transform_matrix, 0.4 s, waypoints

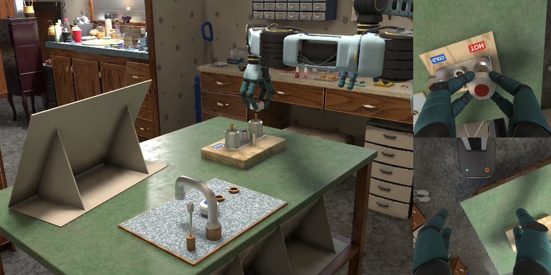R 344 60 1085, 0 0 -100, 0 100 0, 112, tips 19 -66 131, 19 66 131, -19 66 131, -19 -66 131. L 587 270 991, -2 0 -100, 14 -99 -1, 22, tips 20 18 130, 19 -20 131, -19 -20 131, -19 20 131. Base. Camera -618 1008 1356, 86 -40 -32, -43 -90 -3
right matrix: -1.000 0.000 -0.002 0.344 0.000 1.000 -0.002 0.060 0.002 -0.002 -1.000 1.085; gripper: 0.112; thumb: 0.019 -0.066 0.131; index: 0.019 0.066 0.131; middle: -0.019 0.066 0.131; ring: -0.019 -0.066 0.131
left matrix: 0.990 0.137 -0.019 0.587 0.137 -0.991 0.003 0.270 -0.018 -0.006 -1.000 0.991; gripper: 0.022; thumb: 0.020 0.018 0.130; index: 0.019 -0.020 0.131; middle: -0.019 -0.020 0.131; ring: -0.019 0.020 0.131
base: 0.000 0.000 0.000

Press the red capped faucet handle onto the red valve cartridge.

right matrix: -1.000 0.000 -0.003 0.343 0.000 1.000 -0.001 0.061 0.003 -0.001 -1.000 1.085
left matrix: 0.991 0.136 -0.006 0.591 0.137 -0.991 0.006 0.270 -0.005 -0.006 -1.000 0.986; gripper: 0.007; thumb: 0.019 0.005 0.126; index: 0.020 0.003 0.122; middle: -0.018 0.002 0.122; ring: -0.018 -0.002 0.122
